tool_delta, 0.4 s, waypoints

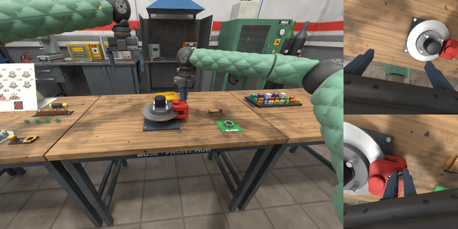R 68 291 643, 0 100 0, 84 0 54, 12. L -193 121 581, 0 100 0, 99 0 10, 110. Base. Head -6 31. Camera 409, 0 53 85, 100 0 0

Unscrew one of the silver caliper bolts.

R500500500500500403488 L500500500 B500500500
